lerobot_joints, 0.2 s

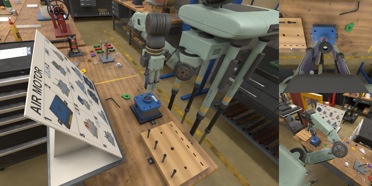R joints 58 116 -55 123 -48 102 -102, 519 82 155, 0 -1 -100, -1 -100 1, 37. Torso joints 613. Base. Camera 812 504 524, -39 -66 -64, -89 46 7
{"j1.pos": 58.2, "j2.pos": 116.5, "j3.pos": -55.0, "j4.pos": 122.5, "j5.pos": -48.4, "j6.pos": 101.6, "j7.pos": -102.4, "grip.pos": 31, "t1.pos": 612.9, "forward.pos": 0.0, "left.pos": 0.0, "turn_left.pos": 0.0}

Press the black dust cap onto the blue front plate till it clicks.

{"j1.pos": 56.0, "j2.pos": 113.5, "j3.pos": -56.2, "j4.pos": 124.4, "j5.pos": -51.1, "j6.pos": 101.3, "j7.pos": -99.8, "grip.pos": 1, "t1.pos": 613.6, "forward.pos": 0.0, "left.pos": -0.1, "turn_left.pos": 0.0}
